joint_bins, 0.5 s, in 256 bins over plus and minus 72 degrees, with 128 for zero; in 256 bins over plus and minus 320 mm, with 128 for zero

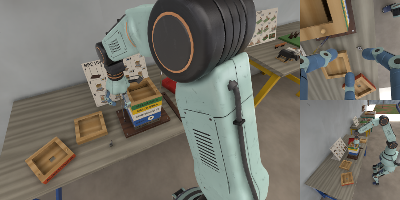R joints -5 17 98 -1 56 -125, 480 39 1030, 2 0 -100, -64 77 -1, 48, tips 0 -32 146, 28 15 146, -28 15 146. Torso joints 272. Base. Camera 40 167 1521, 57 -37 -74, -54 -84 0

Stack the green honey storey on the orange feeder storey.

139 130 127 131 128 120 85 128 128 128 128 128 128 128 128 128 128 128 128 128
